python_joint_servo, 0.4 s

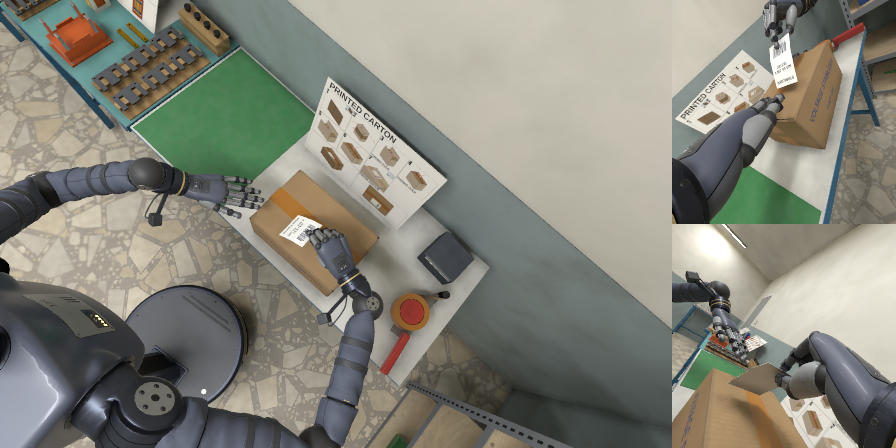R joints 31 65 -41 90 -15 53 80, 528 -246 1092, 30 75 -59, 21 55 81, 0, tips 15 42 123, 17 53 124, 7 45 63, -10 43 56, -22 42 51. L joints 33 26 -44 116 44 -66 2, 479 -7 1005, 14 -20 -97, -54 81 -24, 28, tips 55 -104 74, 27 -144 97, 4 -150 107, -17 -141 102, -40 -123 85. Torso joints 786. Base. Camera 314 -335 1969, 30 6 -95, 56 -82 13
right.servo_j([0.541, 1.138, -0.708, 1.563, -0.255, 0.932, 1.404])
right.gripper.move(0.000)
right.move_thumb(0.015, 0.042, 0.123)
right.move_index(0.017, 0.053, 0.124)
right.move_middle(0.007, 0.045, 0.063)
right.move_ring(-0.010, 0.043, 0.056)
right.move_little(-0.022, 0.042, 0.051)
left.servo_j([0.577, 0.451, -0.772, 2.029, 0.775, -1.154, 0.030])
left.gripper.move(0.028)
left.move_thumb(0.055, -0.104, 0.074)
left.move_index(0.027, -0.144, 0.097)
left.move_middle(0.004, -0.150, 0.107)
left.move_ring(-0.017, -0.141, 0.102)
left.move_little(-0.040, -0.123, 0.085)
torso.move(0.786)
base.move(0.000, 0.000, 0.000)

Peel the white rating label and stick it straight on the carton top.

right.servo_j([0.521, 1.112, -0.718, 1.504, -0.261, 0.978, 1.366])
right.move_thumb(0.018, 0.054, 0.118)
right.move_index(0.019, 0.040, 0.119)
right.move_ring(-0.010, 0.044, 0.056)
right.move_little(-0.021, 0.041, 0.051)
left.servo_j([0.593, 0.360, -0.822, 1.985, 0.693, -1.166, 0.068])
left.move_thumb(0.055, -0.104, 0.075)
left.move_index(0.027, -0.143, 0.097)
left.move_middle(0.004, -0.153, 0.102)
left.move_ring(-0.017, -0.145, 0.097)
